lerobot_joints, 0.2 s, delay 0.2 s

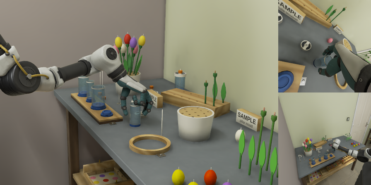R joints 17 18 78 -13 -72 43, 492 -449 52, -9 -8 -99, 70 -72 -1, 51, tips 15 14 124, 24 80 125, 6 80 125, -10 40 66, -21 39 60. Torso joints 443. Base. Camera -611 -1218 523, 79 54 -29, 57 -82 1
{"j1.pos": 16.7, "j2.pos": 18.0, "j3.pos": 77.5, "j4.pos": -12.6, "j5.pos": -71.8, "j6.pos": 43.3, "grip.pos": 53, "thumb_x.pos": 15.1, "thumb_y.pos": 13.8, "thumb_z.pos": 124.4, "index_x.pos": 23.6, "index_y.pos": 80.0, "index_z.pos": 125.4, "middle_x.pos": 6.0, "middle_y.pos": 80.1, "middle_z.pos": 125.3, "ring_x.pos": -9.7, "ring_y.pos": 40.1, "ring_z.pos": 66.4, "little_x.pos": -21.2, "little_y.pos": 39.4, "little_z.pos": 59.7, "t1.pos": 443.1, "forward.pos": 0.0, "left.pos": 0.0, "turn_left.pos": 0.0}

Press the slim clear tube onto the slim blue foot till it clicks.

{"j1.pos": 16.6, "j2.pos": 18.0, "j3.pos": 77.6, "j4.pos": -12.6, "j5.pos": -71.7, "j6.pos": 43.3, "grip.pos": 20, "thumb_x.pos": 15.1, "thumb_y.pos": 25.8, "thumb_z.pos": 124.3, "index_x.pos": 23.6, "index_y.pos": 66.8, "index_z.pos": 125.4, "middle_x.pos": 5.9, "middle_y.pos": 66.9, "middle_z.pos": 125.3, "ring_x.pos": -9.8, "ring_y.pos": 40.1, "ring_z.pos": 66.5, "little_x.pos": -20.6, "little_y.pos": 39.4, "little_z.pos": 59.2, "t1.pos": 443.1, "forward.pos": 0.2, "left.pos": 0.1, "turn_left.pos": 0.0}
